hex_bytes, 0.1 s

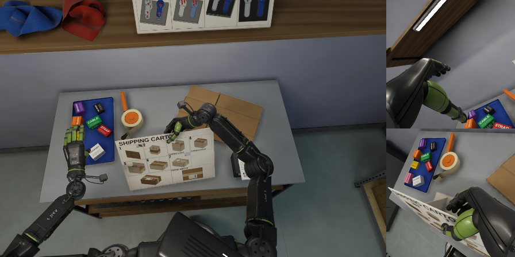R -100 997 442, -58 52 -63, -34 55 76, 32, tips 15 25 124, 21 70 125, 4 73 125, -12 70 122, -27 73 109. L -444 963 421, -13 57 81, 9 82 -56, 96, tips 15 12 123, 21 -106 124, 4 -106 125, -13 -107 122, -28 -104 102. Base. Camera 1237, 1 90 44, 100 -1 0

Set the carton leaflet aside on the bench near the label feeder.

800800800800800800B738018118038008008008007F37FF8007E88007FF7E5800800800800800800800000800800800800800800800800800800800800800800800800800800
